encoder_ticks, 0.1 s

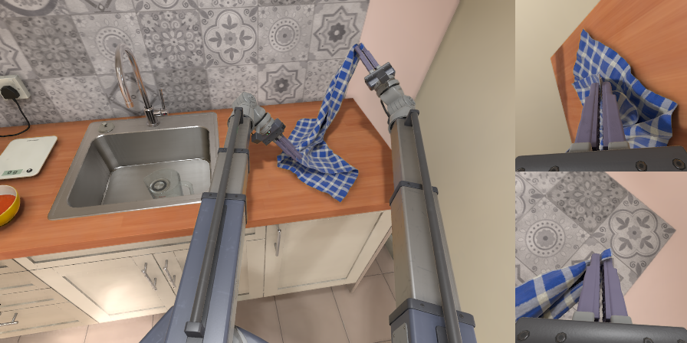R joints -20 233 234 124 -50 26, 958 322 1248, 39 82 42, 57 -57 59, 3. L joints 32 124 124 49 -104 -1, 644 343 994, 19 -74 -64, -34 56 -75, 3. Torso joints 659. Camera 27 49 1611, 56 41 -72, 59 -81 0
1821,233,234,3456,1480,2347,3,2418,124,124,2601,869,2037,3,659

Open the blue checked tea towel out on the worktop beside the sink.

1827,232,233,3455,1471,2357,0,2420,123,123,2622,862,2023,4,659
